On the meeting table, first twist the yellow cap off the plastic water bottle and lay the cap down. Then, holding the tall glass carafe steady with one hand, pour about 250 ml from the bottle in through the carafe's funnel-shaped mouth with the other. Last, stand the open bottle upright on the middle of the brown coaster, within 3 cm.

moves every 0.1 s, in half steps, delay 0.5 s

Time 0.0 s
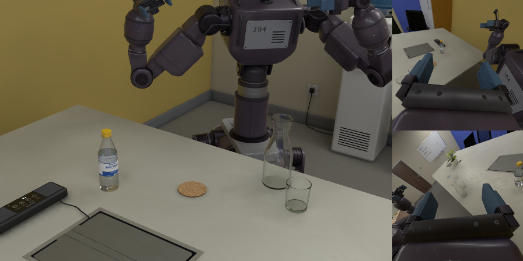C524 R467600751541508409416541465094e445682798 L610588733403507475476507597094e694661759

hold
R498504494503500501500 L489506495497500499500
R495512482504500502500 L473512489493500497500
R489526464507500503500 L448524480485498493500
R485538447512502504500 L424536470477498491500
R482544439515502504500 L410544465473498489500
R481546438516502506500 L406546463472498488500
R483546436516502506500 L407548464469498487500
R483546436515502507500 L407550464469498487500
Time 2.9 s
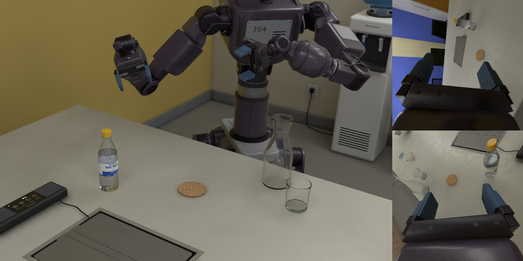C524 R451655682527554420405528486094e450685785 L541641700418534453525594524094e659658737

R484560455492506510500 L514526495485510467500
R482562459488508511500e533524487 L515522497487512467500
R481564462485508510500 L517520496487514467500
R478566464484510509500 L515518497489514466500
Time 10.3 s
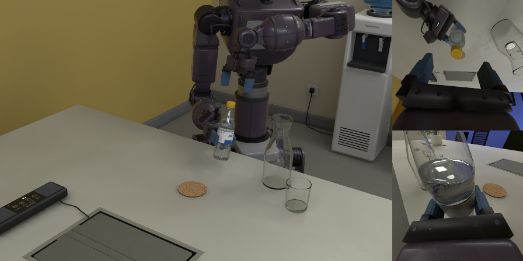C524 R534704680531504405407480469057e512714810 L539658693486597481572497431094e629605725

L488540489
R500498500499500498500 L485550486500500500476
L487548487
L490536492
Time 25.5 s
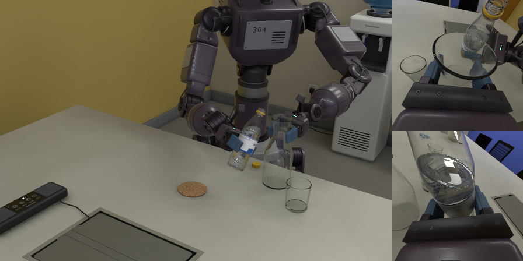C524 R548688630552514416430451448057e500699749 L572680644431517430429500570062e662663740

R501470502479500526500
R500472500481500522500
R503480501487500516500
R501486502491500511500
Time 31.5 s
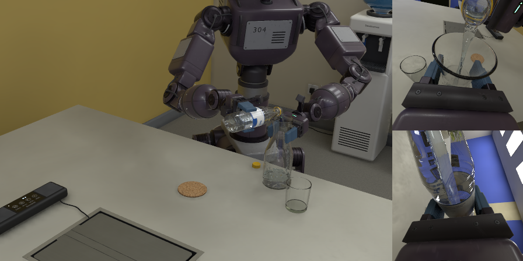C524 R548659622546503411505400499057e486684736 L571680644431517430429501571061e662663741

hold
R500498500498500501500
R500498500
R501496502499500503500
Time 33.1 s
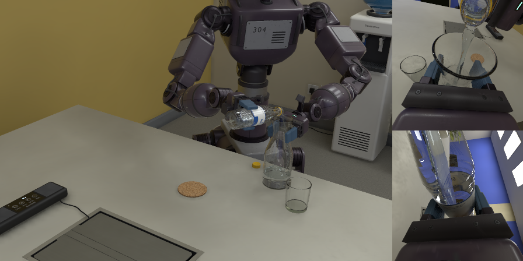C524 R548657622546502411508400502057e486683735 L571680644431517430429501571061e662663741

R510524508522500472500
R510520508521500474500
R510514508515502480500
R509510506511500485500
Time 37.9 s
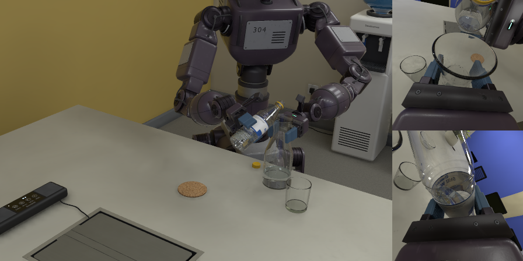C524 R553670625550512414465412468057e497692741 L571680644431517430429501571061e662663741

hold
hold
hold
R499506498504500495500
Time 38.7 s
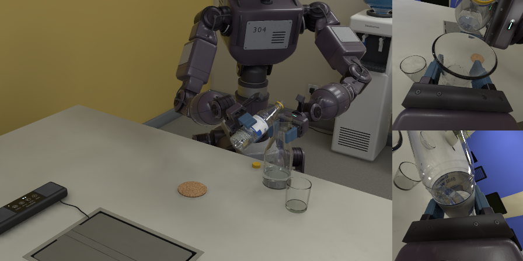C524 R553670625550512414465412468057e497692741 L571680644431517430429501571061e662663741

R493534497521500471500
R492536498521500471500
R483536497521502471500e511510509
R457538498520508472500e505514518
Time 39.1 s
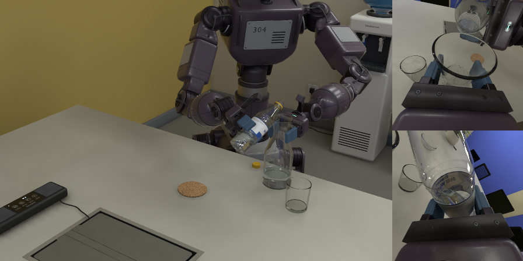C524 R553671625550513414460416464057e498693742 L571680644431517430429501571061e662663741

R435542501517514471500
R417544503515516473500
R411544505515518473500
R411538508512518472500
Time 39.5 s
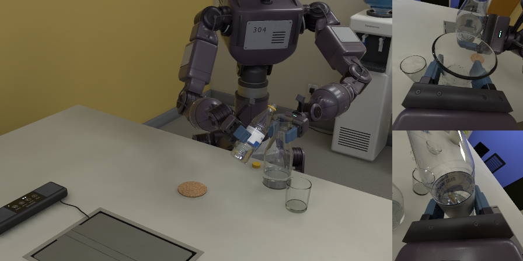C524 R551680625553515417442436451057e499695743 L571680644431517430429501571061e662663741

R414538513514518471500
R414536516515518473500
R418534518515518473500
R422536520513518474500
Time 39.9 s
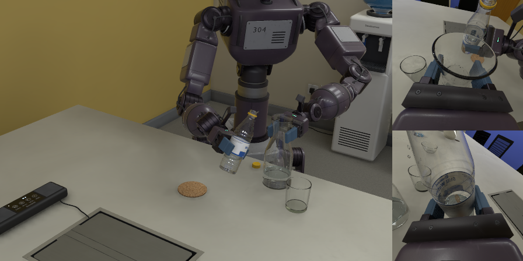C524 R538689625550516415426457449057e498698748 L571680644431517430429501571061e662663741

R430538519512516475500
R457542512507510485500e502508518
R482546505504506495500
R498534501
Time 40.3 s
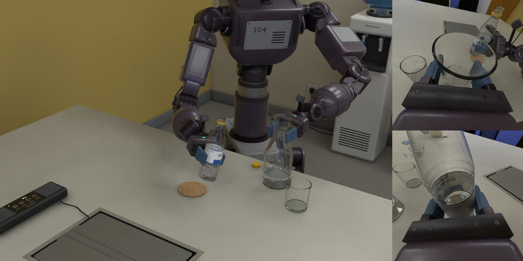C524 R519698627541516410412480456057e494701755 L571680644431517430429501571061e662663741

R500518500500500500500
hold
hold
hold
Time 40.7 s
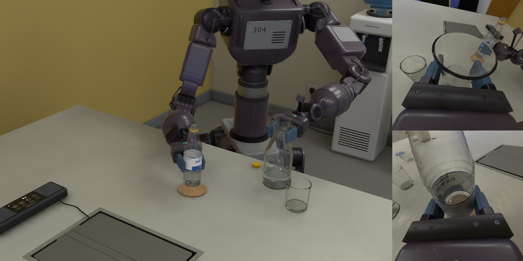C524 R505706631534517408406499465057e493703761 L571680644431517430429501571061e662663741

hold
hold
hold
hold
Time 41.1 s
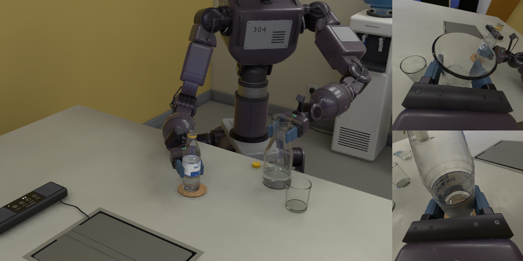C524 R505710631533517407406500466057e493703761 L572680644431517430429501571061e662663741

hold
hold
hold
hold
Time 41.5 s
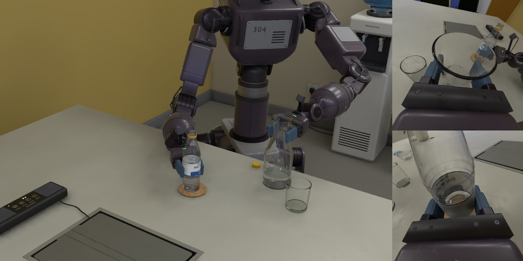C524 R505710631533517407406500466057e493703761 L572680644431517430429501571061e662663741

hold
hold
hold
hold
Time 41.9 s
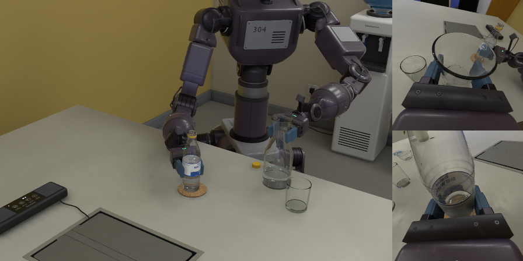C524 R505710631533517407406500466057e493703761 L572680644431517430429501571061e662663741

hold
hold
hold
hold
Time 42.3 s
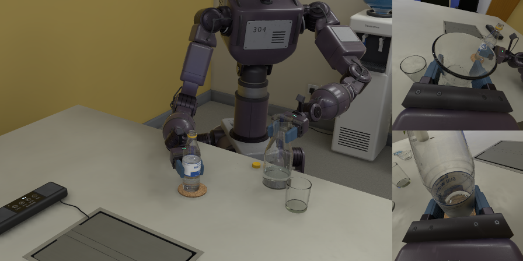C524 R505710631533517407406500466057e493703761 L572680644431517430429501571061e662663741

hold
hold
hold
hold
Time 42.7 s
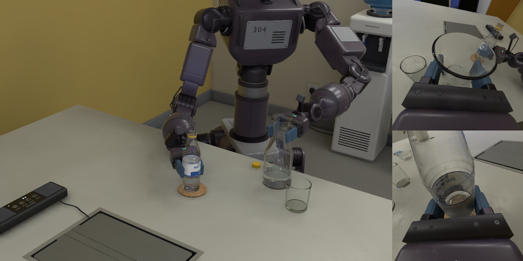C524 R505710631533517407406500466057e493703761 L572680644431517430429501571061e662663741

hold
hold
hold
R500500500500500500500
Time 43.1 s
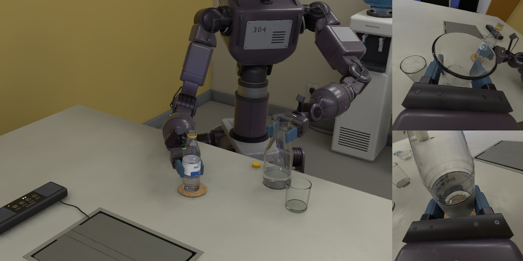C524 R505710631533517407406500466057e493703761 L572680644431517430429501571061e662663741

hold
hold
hold
R500498500
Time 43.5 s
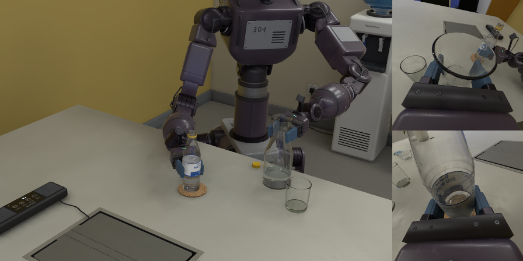C524 R505710631533517407406500466057e493703761 L572680644431517430429501571061e662663741

hold
hold
hold
hold
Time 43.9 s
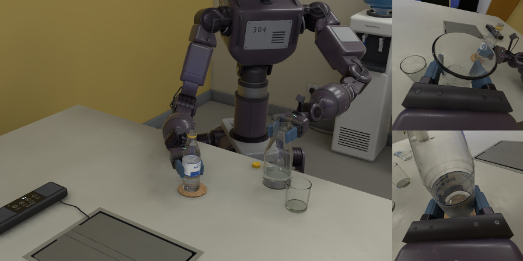C524 R505710631533516407406500466057e493703761 L572680644431517430429501571061e662663741

hold
hold
hold
hold
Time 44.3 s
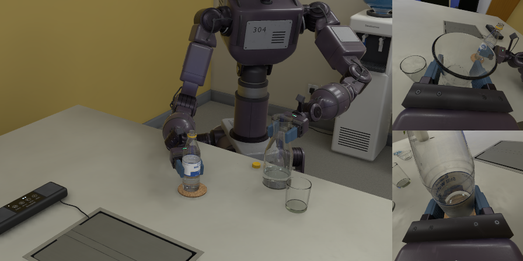C524 R505710631533517407406500466057e493703761 L572680644431517430429501571061e662663741

R500500500500500500537 L500502500501500502533
hold
hold
L500500500
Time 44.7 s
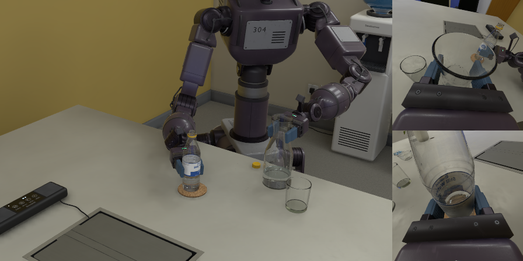C524 R505710631533517407406500466057e493703761 L572680644431517430429501571061e662663741

hold
hold
R499502506 L505500504
R493504522501500502500 L516496516
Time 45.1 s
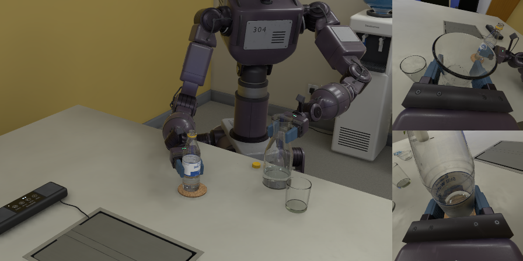C524 R505710631533517407406500466057e493703761 L572681644431517430429500570068e662663741

R486500543 L533490533
R477488572503498501500 L552482554502500499500
R472474587508498502500 L564474565505500494500
R473460584519498506500e484514565 L561462565513502487500e588466529
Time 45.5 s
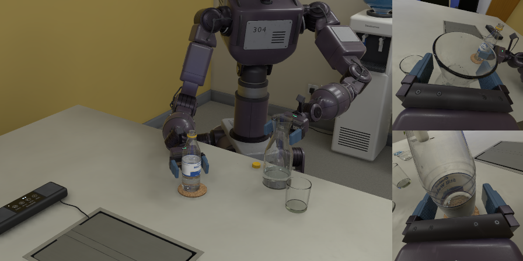C524 R505710631533516407406500466094e493703761 L572680644430517430429500571094e662663741

R478452571527500511500 L553452556521502481500e583428508
R480452555532500512500 L544452543525500476500
R482458544531500510500 L534460535523500477500
R488470528523500509500 L520470522518502483500
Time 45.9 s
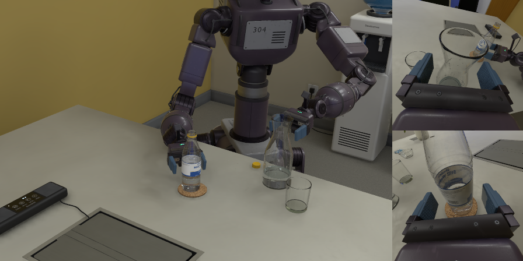C524 R502710638533517407406500466094e490706770 L577679649431518430429499570094e671667746

R494484516513500505500 L512482514512502489500
R499492506
L501498502
R500500500500500500500
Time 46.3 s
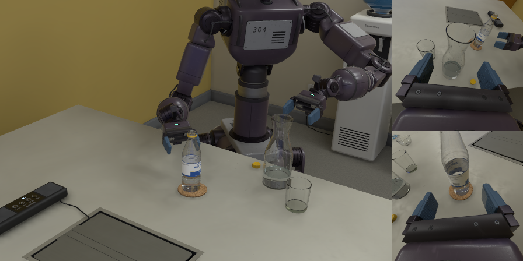C524 R496700656531537412406500466094e487708780 L591669663434536434429500570094e688656750

R500500500
hold
hold
hold
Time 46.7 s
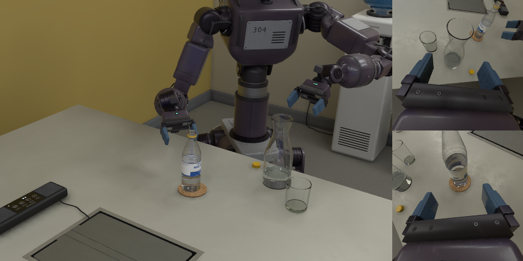C524 R494695661530548417406500466094e483706780 L594665667438547438429500571094e692646749

hold
hold
hold
hold
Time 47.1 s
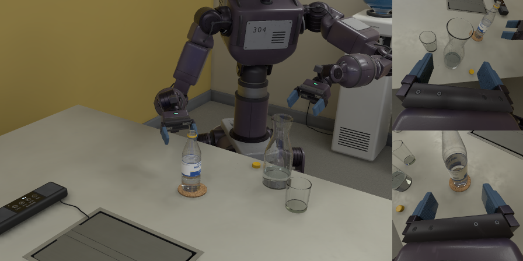C524 R494695661529548417406500466094e483706780 L594665667437547438429500571094e692646749

hold
hold
hold
hold
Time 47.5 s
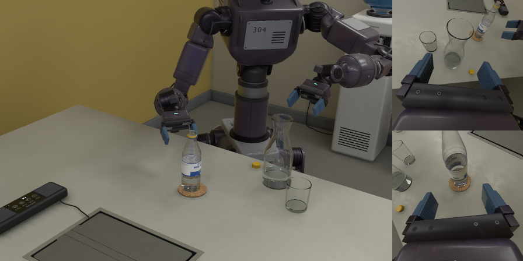C524 R494695661529548417406500466094e483706780 L594665667437547438429500571094e692646749

hold
hold
hold
hold
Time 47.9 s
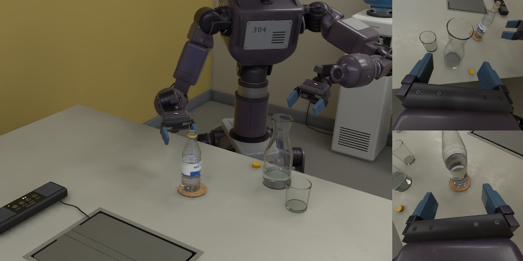C524 R494695661529548417406500466094e483706780 L594665667437547438429500571094e692646749

hold
hold
hold
hold
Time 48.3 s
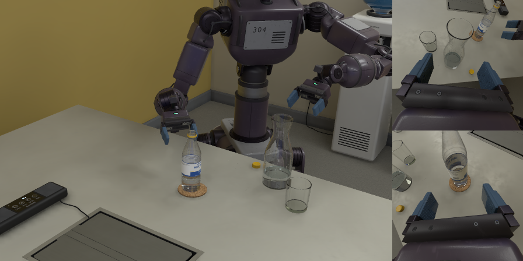C524 R494695661530548417406500466094e483706780 L594665667437547438429500571094e692646749

hold
hold
hold
hold
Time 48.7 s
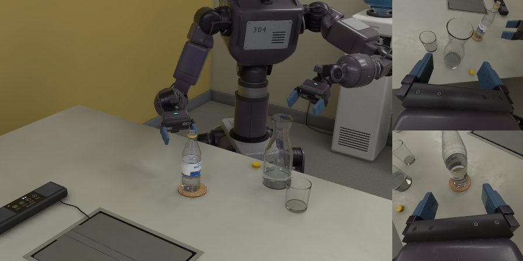C524 R494695661530548417406500466094e483706780 L594665667437547438429500571094e692646749

hold
hold
hold
hold
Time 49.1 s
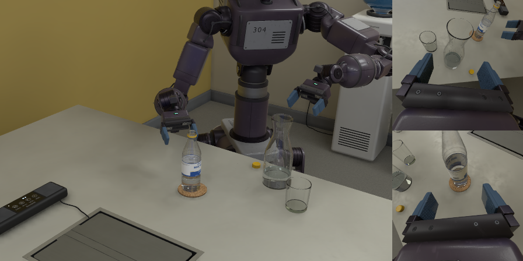C524 R494695661530548417406500466094e483706780 L594665667437547438429500571094e692646749

hold
hold
hold
hold
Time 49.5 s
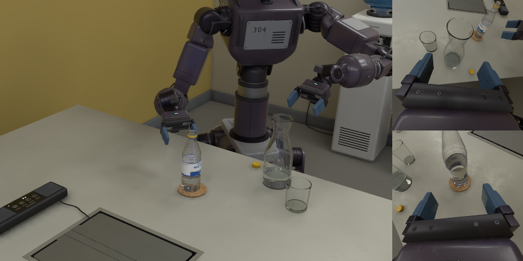C524 R494695661530548417406500466094e483706780 L594665667437547438429500571094e692646749

hold
hold
hold
hold
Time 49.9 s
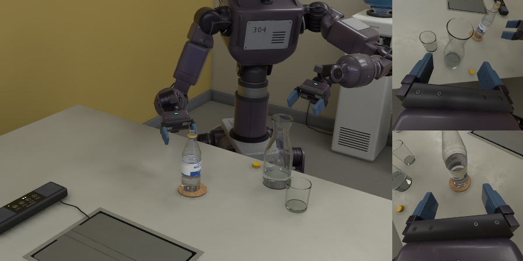C524 R494695661530548417406500466094e483706780 L594665667437547438429500571094e692646749

hold
hold
hold
hold
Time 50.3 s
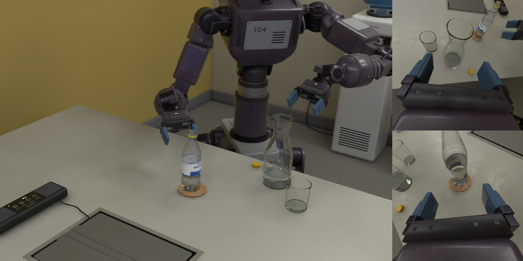C524 R494695661530548417406500466094e483706780 L594665667437547438429500571094e692646749

hold
hold
hold
hold
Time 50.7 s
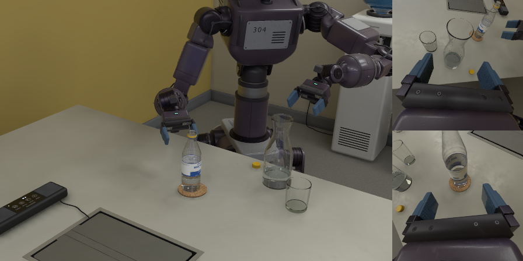C524 R494695661530548417406500466094e483706780 L594665667437547438429500571094e692646749

hold
hold
hold
hold
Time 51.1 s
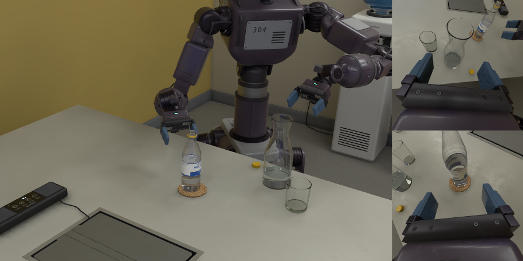C524 R494695661530548417406500466094e483706780 L594665667437547438429500571094e692646749

hold
hold
hold
hold
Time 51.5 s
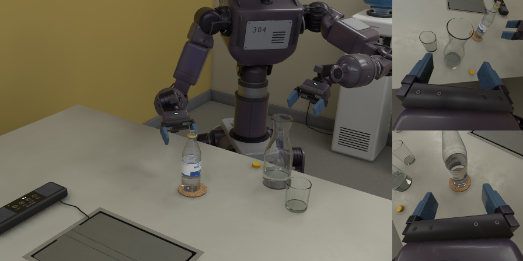C524 R494695661530548417406500466094e483706780 L594665667437547438429500571094e692646749

hold
hold
hold
hold
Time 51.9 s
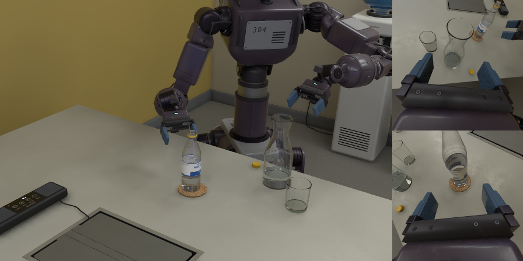C524 R494695661530548417406500466094e483706780 L594665667437547438429500571094e692646749

hold
hold
hold
hold
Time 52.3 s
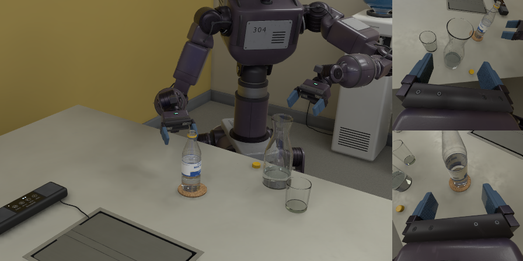C524 R494695661530548417406500466094e483706780 L594665667437547438429500571094e692646749

hold
hold
hold
hold
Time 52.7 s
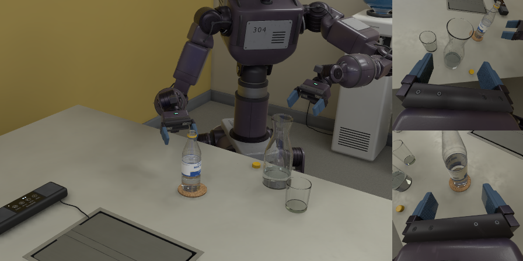C524 R494695661529548417406500466094e483706780 L594665667437547438429500571094e692646749

hold
hold
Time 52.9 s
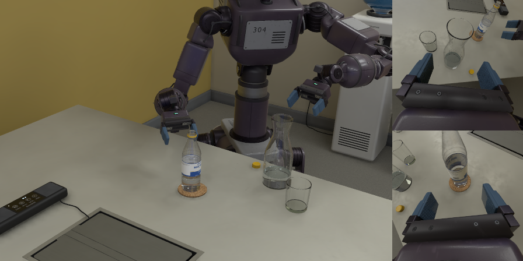C524 R494695661530548417406500466094e483706780 L594665667437547438429500571094e692646749

hold
hold
hold
hold
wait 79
done
